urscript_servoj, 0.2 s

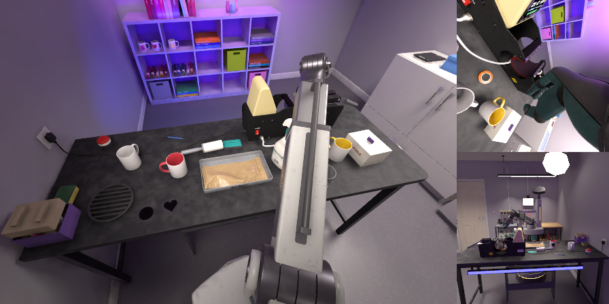R joints 33 110 121 -20 -74 -39, 561 -432 299, -34 -57 -75, 94 -21 -26, 20, tips 15 30 122, 24 65 123, 6 65 123, -9 32 78, -18 32 70. Torso joints 629. Base. Camera 28 145 757, 63 -21 -75, -32 -95 0
servoj([0.5727, 1.9238, 0.121, -0.3487, -1.2971, -0.6862])
rq_move(201)
set_thumb([0.015, 0.030, 0.122])
set_index([0.024, 0.065, 0.123])
set_middle([0.006, 0.065, 0.123])
set_ring([-0.009, 0.032, 0.078])
set_little([-0.018, 0.032, 0.070])
set_torso([0.629])
set_base([0.000, 0.000, 0.0000])

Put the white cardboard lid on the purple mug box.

servoj([0.6373, 1.8753, 0.148, -0.4193, -1.2921, -0.4754])
set_index([0.024, 0.065, 0.122])
set_middle([0.007, 0.065, 0.123])
set_ring([-0.008, 0.031, 0.078])
set_little([-0.018, 0.033, 0.071])
set_base([0.000, 0.000, -0.0002])
